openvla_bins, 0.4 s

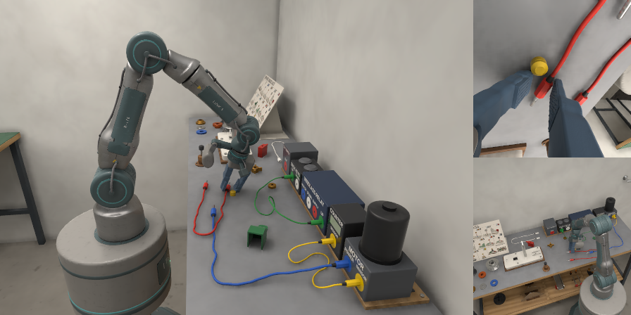R -41 105 1180, -31 77 55, -95 -21 -23, 31. Base. Camera 586, 0 -92 -40

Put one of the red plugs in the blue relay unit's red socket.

130 129 129 128 128 127 1 128 128 128
